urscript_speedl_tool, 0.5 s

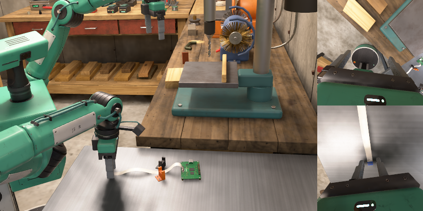R -176 621 873, -4 100 1, 2 1 -100, 36. L -34 345 1364, 0 100 0, 41 0 -91, 110. Camera 637, -3 43 90, 100 6 0

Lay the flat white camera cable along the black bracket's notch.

speedl(in_tool([0.001, -0.001, 0.006, 0.00, 0.00, 0.02]), a=5) # right
rq_move(172) # right
speedl(in_tool([0.000, 0.000, 0.000, 0.00, 0.00, 0.00]), a=5) # left
rq_move(0) # left
